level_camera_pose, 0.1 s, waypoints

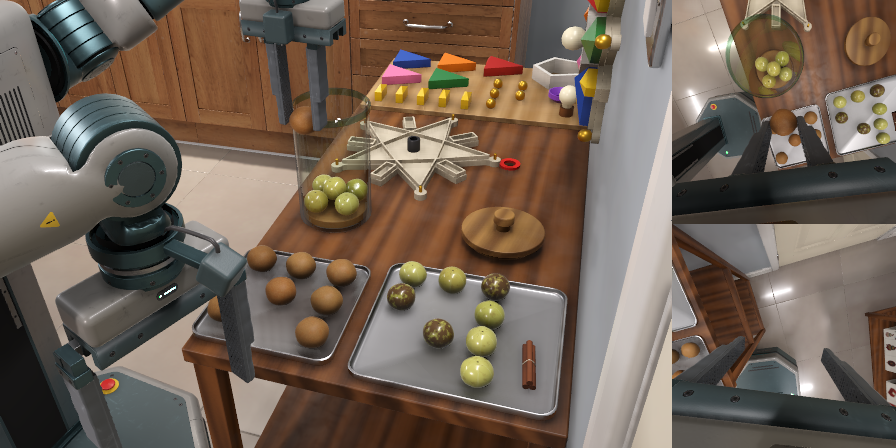R -160 470 401, 0 100 0, -67 0 -74, 128. L -66 401 857, 1 100 4, 89 0 -45, 43. Base. Camera 636, -3 56 83, 100 5 0
R460617350500600500433500426128 L483600464501600504589500455043 B500500500

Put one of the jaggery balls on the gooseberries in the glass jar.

R460618350500600500433500425128 L489598487502600506596500472041
